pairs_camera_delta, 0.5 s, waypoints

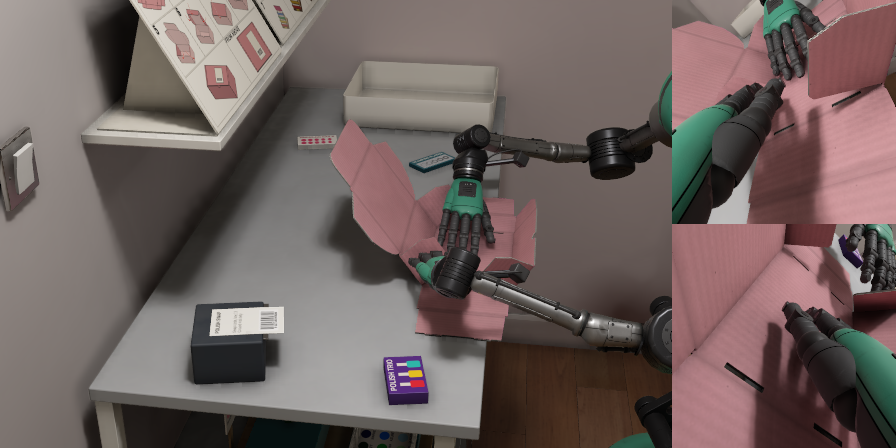R 263 50 1945, -4 94 33, -17 32 -93, 30, tips 56 104 74, 27 143 97, 4 155 100, -18 145 97, -39 121 88. L 192 141 1695, 0 72 70, 6 70 -72, 29, tips 55 -104 74, 28 -144 96, 4 -153 102, -18 -145 97, -40 -123 85. Base. Camera 1706, -2 -89 -45

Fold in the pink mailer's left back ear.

R: position x=+2 y=+12 z=+11 rotation rx=+4.7 ry=+0.9 rz=-1.7 grip=-15 thumb thumb_x=+0 thumb_y=+0 thumb_z=+0 index index_x=+1 index_y=-4 index_z=+4 middle middle_x=+0 middle_y=-30 middle_z=+24 ring ring_x=+0 ring_y=+0 ring_z=+0 little little_x=-1 little_y=+2 little_z=-3 | L: position x=-1 y=-2 z=+6 rotation rx=+0.1 ry=+0.8 rz=+0.1 grip=+1 thumb thumb_x=+0 thumb_y=+0 thumb_z=+0 index index_x=-1 index_y=+0 index_z=+0 middle middle_x=+1 middle_y=+0 middle_z=+0 little little_x=+0 little_y=+0 little_z=+0 | base forward=+0 left=+0 turn_left=+0.0
